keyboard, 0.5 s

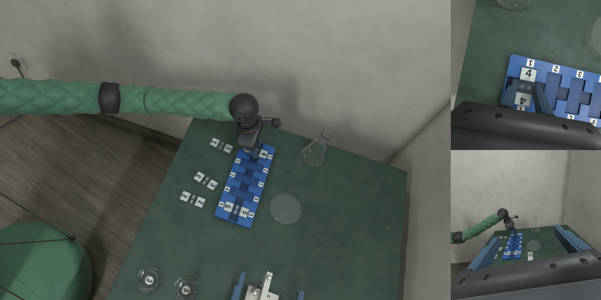R 168 766 128, 32 7 95, 94 -13 -31, 110. L 207 1036 612, 33 94 -12, -33 -1 -94, 31. Camera 1058, 9 86 50, 100 -10 0

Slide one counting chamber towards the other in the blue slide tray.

L> a11 r24 s31 x8
